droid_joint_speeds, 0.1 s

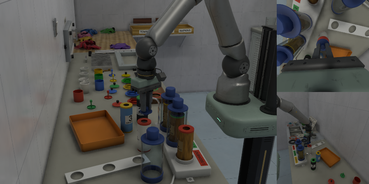R joints -16 22 10 110 -5 49 -95, 467 188 188, 0 0 -100, 84 54 0, 16. Torso joints 580. Base. Camera 635 1209 660, -12 -92 -37, -99 13 0

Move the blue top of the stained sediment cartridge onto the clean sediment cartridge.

[0.02, 0.18, -0.02, 0.07, -0.05, -0.24, 0.00, 0.92, 0.000, 0.000, 0.000, 0.00]
